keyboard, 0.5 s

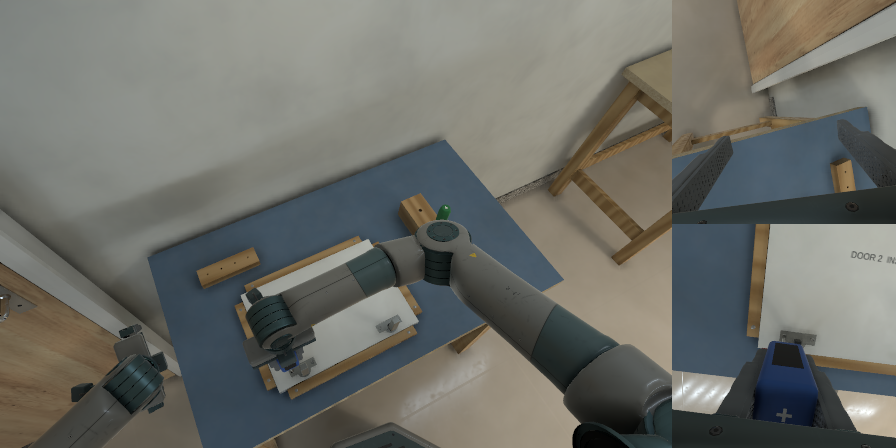R -100 930 217, 1 100 0, 90 0 43, 42. L -401 911 210, -34 88 34, -37 -46 81, 128. Base. Camera 1086, 1 85 52, 100 -1 0

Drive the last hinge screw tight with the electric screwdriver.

R> f2 x10
